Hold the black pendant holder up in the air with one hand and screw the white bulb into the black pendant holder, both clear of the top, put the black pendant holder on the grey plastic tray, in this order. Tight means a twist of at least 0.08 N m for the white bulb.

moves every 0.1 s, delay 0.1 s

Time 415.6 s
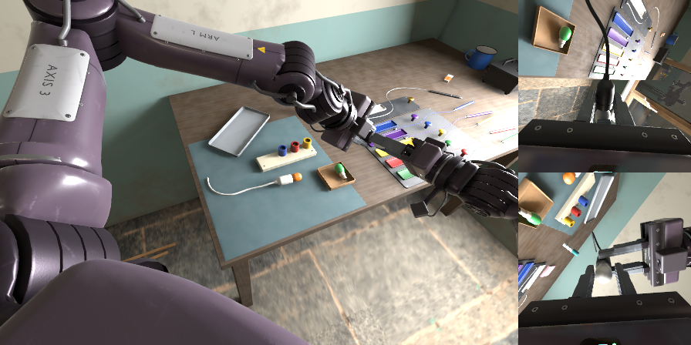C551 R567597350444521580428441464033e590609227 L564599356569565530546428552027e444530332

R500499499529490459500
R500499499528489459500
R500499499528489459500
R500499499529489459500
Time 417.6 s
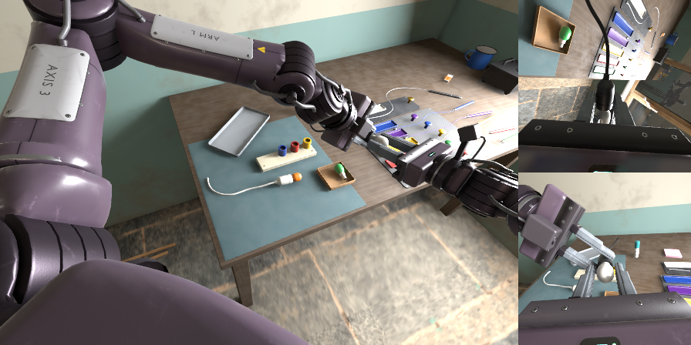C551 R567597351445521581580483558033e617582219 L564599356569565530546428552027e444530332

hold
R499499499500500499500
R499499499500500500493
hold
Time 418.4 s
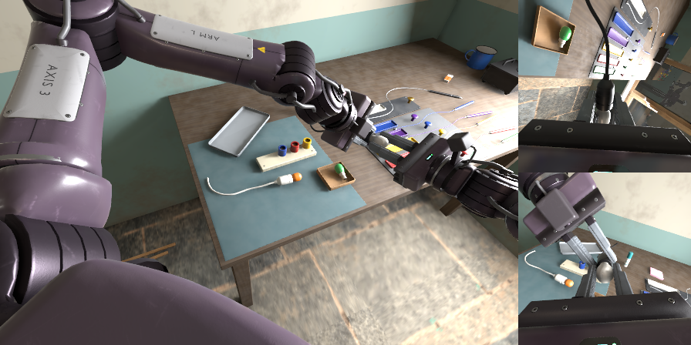C551 R567597351445520581574467558026e617581219 L564599356569565530546428551027e444530332

hold
R499499499500500500493
R499499499498501503500
R499499499488504517500
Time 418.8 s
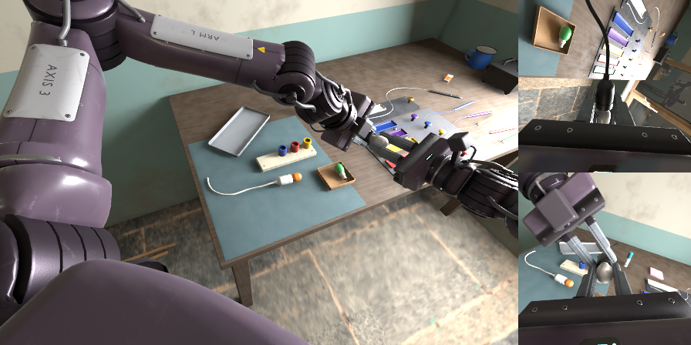C551 R567597351445520581575468558025e617581219 L564599356569565530546428551027e444530332

R499500499477508533500
R499500499472510540500
R499500499471511541500
R499499499471511542500
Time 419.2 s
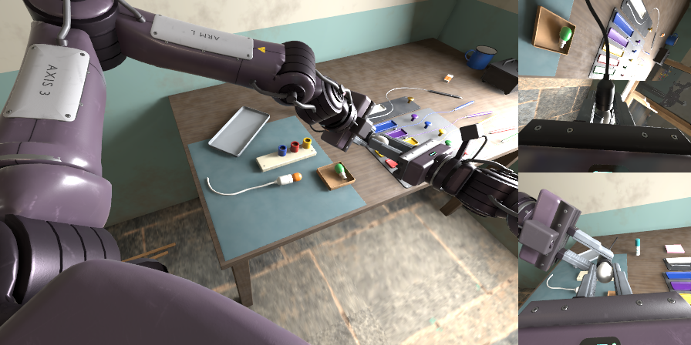C551 R567597351445521581583528549025e614587219 L564599356569566530546428552027e444529332

R498499499472510542500
R498499499472510541500
R499499499472510541500
R499499499472510542500e487516506
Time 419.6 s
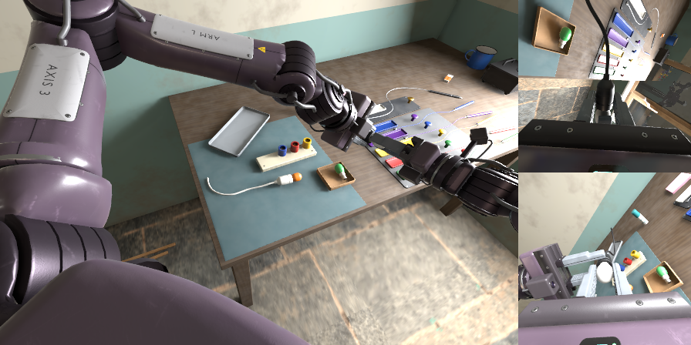C551 R567597351445522581550586510025e610592220 L564599356569566530546428552027e444529332

R499500499472510542500
R498499499472511541500
R498499499472511541500
R498499499472510542500 L500499499499500499500
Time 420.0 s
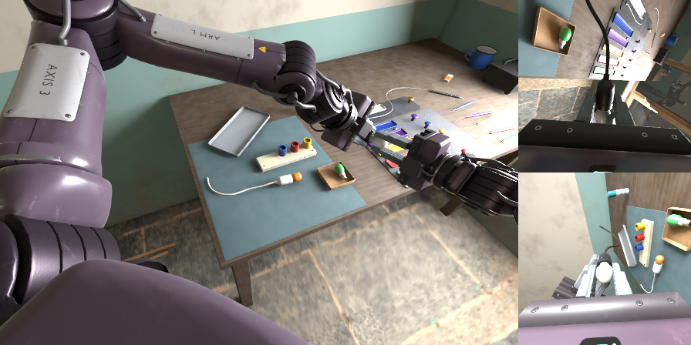C551 R567597351445522580487593465025e605599222 L564599356569566530546428551027e444529332

R499499499472510542500 L500499499
R499499499472511541500
R499499499472511541500
R498499499472511542500
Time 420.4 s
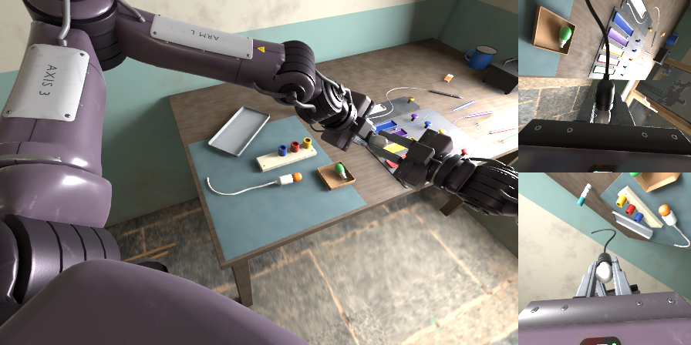C551 R567597351444522580432544441025e598604224 L564599356569565530546428552027e444530332

R498499499472511542500
R499499499472510541500
R499499499473510541500
R499499499472511542500
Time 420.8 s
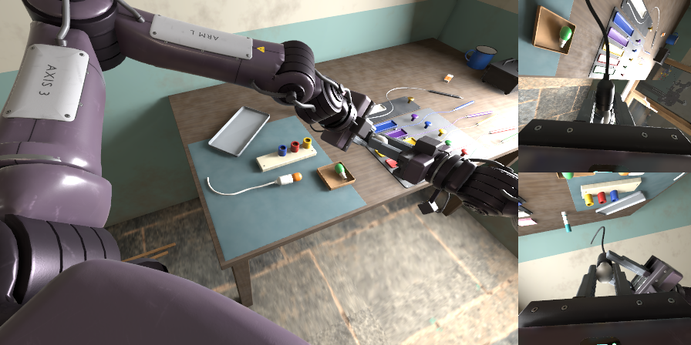C551 R567597351444521580418469451025e591609227 L564599356569565530546428552027e444530332

R499499499472510542500
R498499499472510542500
R499499499472510542500
R499499499472510542500
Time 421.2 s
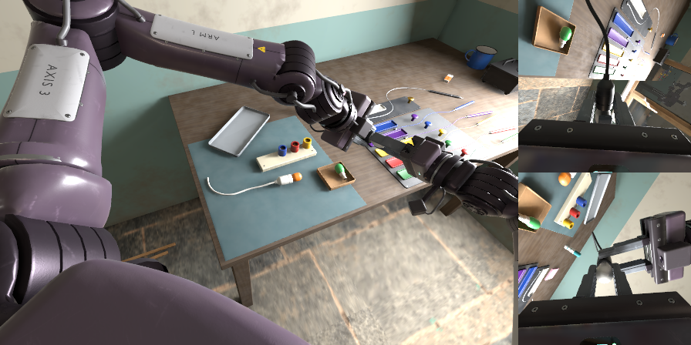C551 R567597351445521581454412491025e584612231 L564599356569566530546428552027e444529332

R499499499473510542500
R499499499473510541500
R499498499474510539500e483502512
R499499499484506524500
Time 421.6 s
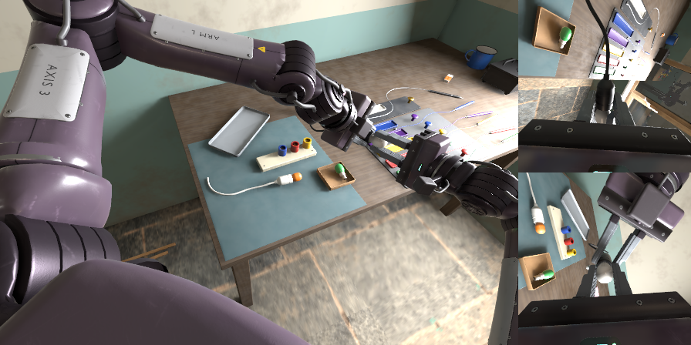C551 R567597351445521581516408535025e577613235 L564599356569566530546428552027e444529332

R499499499496502508500
R499499499500500502500
hold
hold
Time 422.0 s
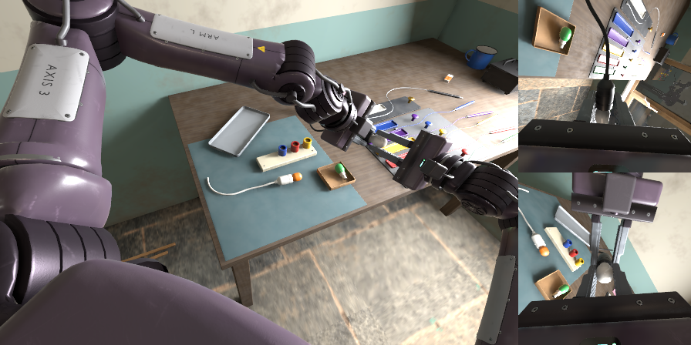C551 R566597351445521581530415543025e576613235 L564599356569566530546428552027e444529332

R499498498501500500510
R499498499501500500508
R499499499
hold
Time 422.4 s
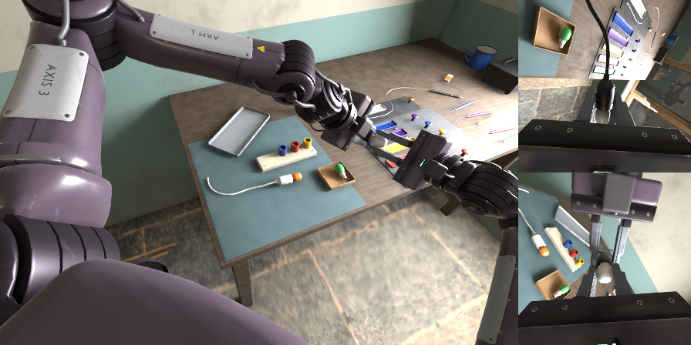C551 R566597351445521581530414542035e576614235 L565599356570565530546428552027e444530332

R500499499503499497500
R500499499513495482500
R500499498523491467500
R501499498527490460500
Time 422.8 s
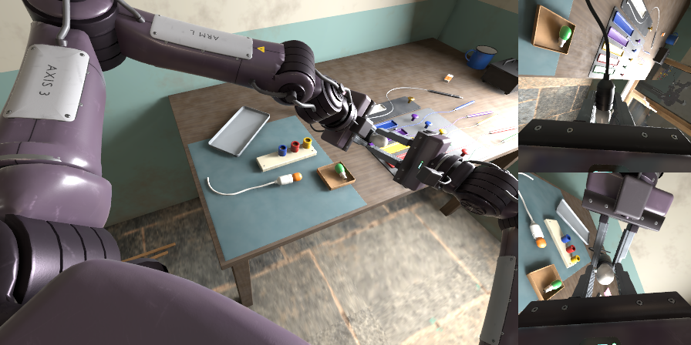C551 R566597351444520580503404526033e579613233 L565599356570565530546428552027e444530332

R501499498528490459500
R500499498529489459500
R499499499529489458500
R499499499528489458500
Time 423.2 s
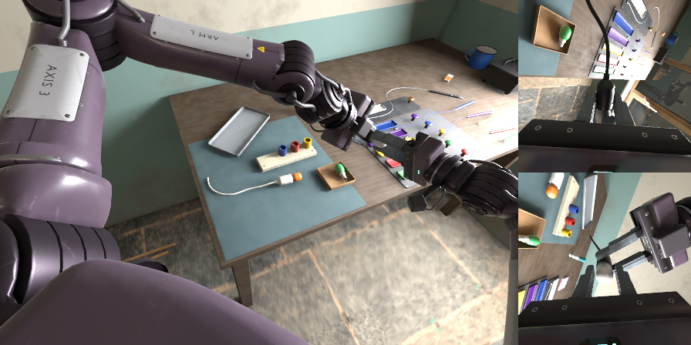C551 R566597352444521580442421481033e586611230 L564599356570565530546428552027e444530332

R499499498528489459500
R500499498529489459500
R500499499528489458500
R500499499528490459500
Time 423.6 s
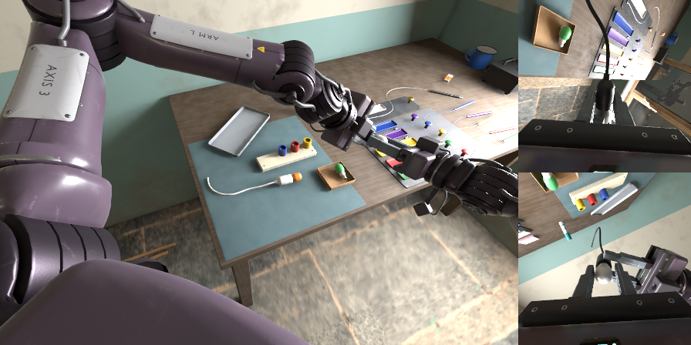C551 R566597351444522580417485446033e594607227 L564599356570565530546428552027e444530332

R500499499529489459500
R500500498529489458500
R500499499528490459500
R499499499528489459500
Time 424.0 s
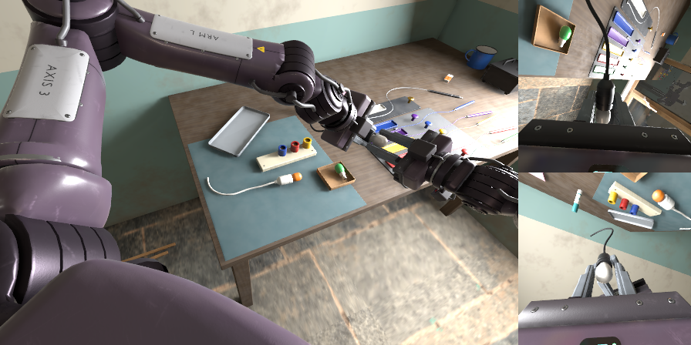C551 R566597351445522580441558444033e601602223 L564599356570565530546428552027e444530332

R499499499529489459500
R500499499529489459500
R500499498528489459500
R500499498528489459500
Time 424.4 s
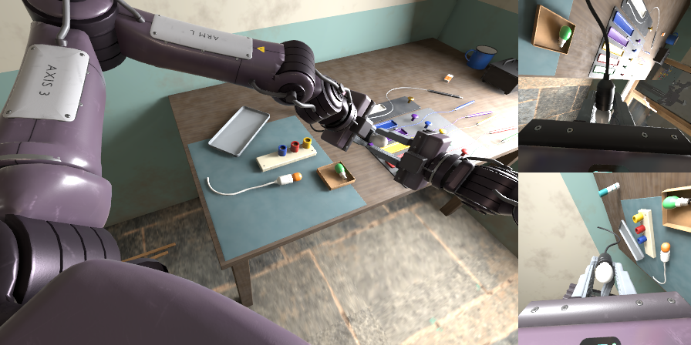C551 R566597351445522580501597474033e607596221 L564599356570565530546428552027e444530332

R500499499529489459500
R499499499529489459500
R499499499529490459500
R500499499529490459500
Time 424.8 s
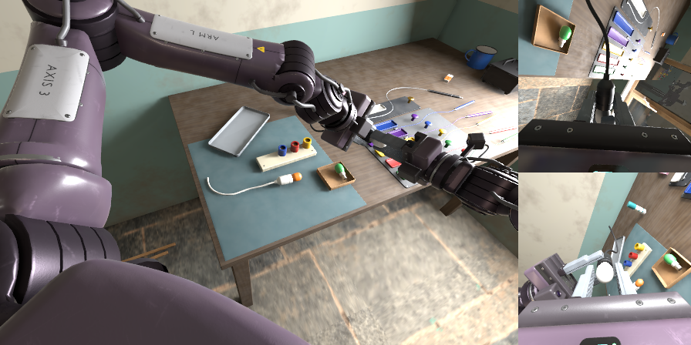C551 R566597351445521581560577520033e612590220 L564599356570565530546428552027e444530332

R500499499528489459500
R500499499528489459500
R499499499528489459500
R499500498528489458500
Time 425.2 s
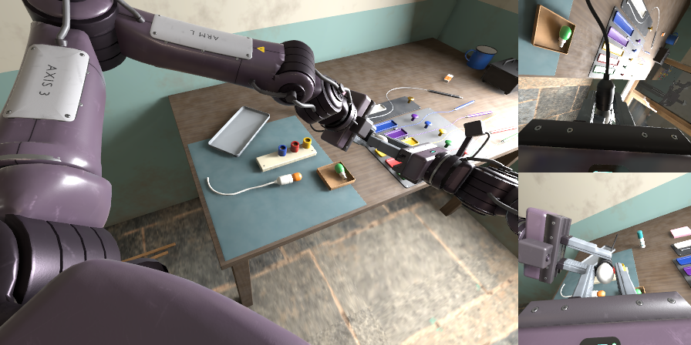C551 R566597352445521581583512554033e615584220 L564599356570565530546428552027e444530332

R499499498527490461500
R499499499517493477500
R499499499
R499499499500500499500
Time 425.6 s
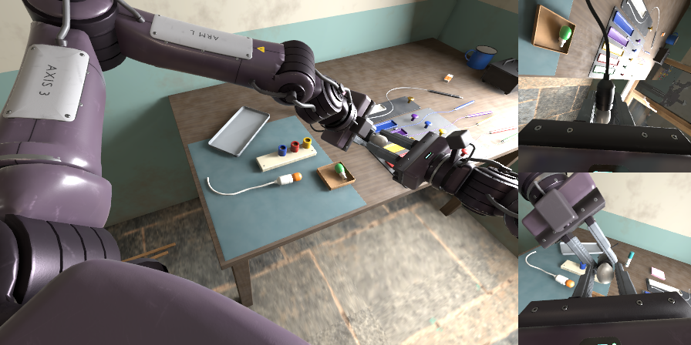C551 R566597351444520580574467559033e617581220 L564599356570565530546428552027e444530332

R499499499500500500493
R499499499500500500500
hold
hold
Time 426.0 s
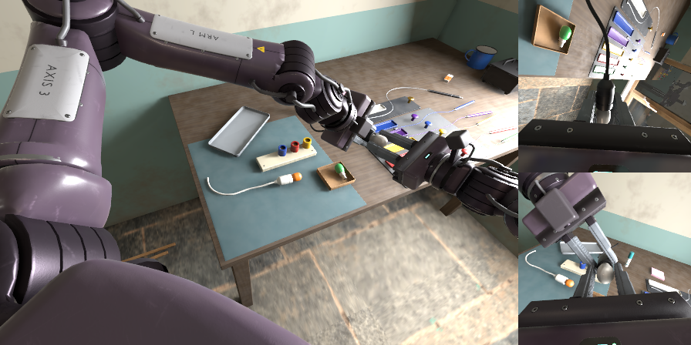C551 R566597351445521581574467559026e617580220 L564599356570565530546428552027e444530332

R499499499500500500493
hold
R499499499498501503493
R499499499488505518500
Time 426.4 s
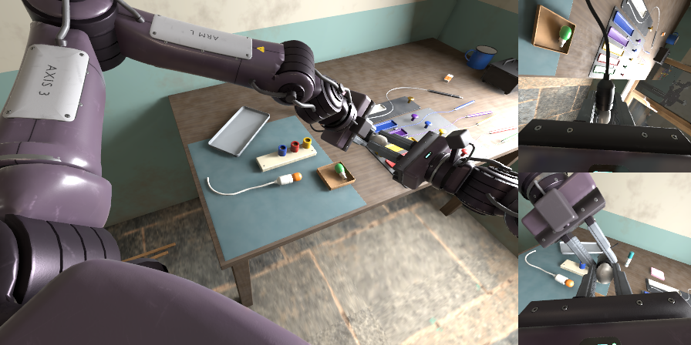C551 R566597352445521581575470559025e617581220 L564599356570565530546428552027e444530332

R499500499477509533500
R499500499473510540500
R499500499472511541500e490517502
R499499499471511541500
